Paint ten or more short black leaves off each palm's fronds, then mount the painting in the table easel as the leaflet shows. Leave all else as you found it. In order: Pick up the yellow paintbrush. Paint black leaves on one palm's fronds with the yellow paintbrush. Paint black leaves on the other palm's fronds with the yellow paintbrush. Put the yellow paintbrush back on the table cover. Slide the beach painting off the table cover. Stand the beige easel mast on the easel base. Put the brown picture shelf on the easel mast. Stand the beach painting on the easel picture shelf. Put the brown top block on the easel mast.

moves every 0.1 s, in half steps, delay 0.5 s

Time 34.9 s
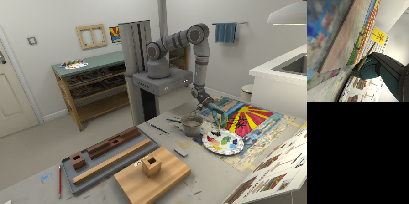C526 R574629431480554418597500477000t514536605i518545605m503546606e555523475

R512484488529528487500m501495497
R512484488529526486500i499497499
R512484488529526486500
R511484487529526486500
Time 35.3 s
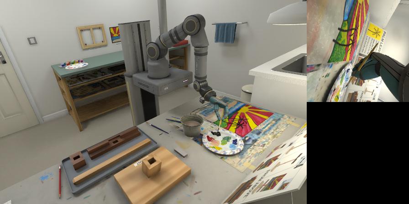C526 R576621430476563426595498468000t514536605i518545605m503547606e550513476

R512486490527524486500t498506498
R512486490524522487500e478484494
R509488491518516491500
R504492493514512494500
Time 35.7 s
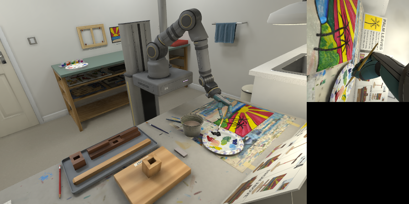C526 R578619429471577443588498452000t514535605i517545605m504546606e545507476

hold
R501498498
hold
hold
